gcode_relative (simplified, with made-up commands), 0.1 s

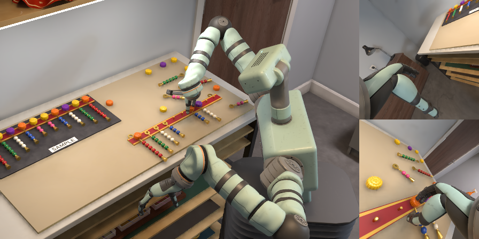R 384 -285 48, 0 -3 -100, -25 -97 3, 39, tips 12 13 105, 18 64 105, 4 66 105. L 475 375 180, 0 0 -100, -96 -29 0, 81, tips 13 10 103, 18 -89 104, 3 -90 105. Base. Camera 485 1325 1227, -3 -79 -61, -100 -3 9

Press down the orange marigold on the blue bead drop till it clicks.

T1 G91 G1 X0.1 Y-2.5 Z7.8 A0.0 B0.0 C0.0 S38.2
T2 G91 G1 X0.6 Y-0.3 Z-0.2
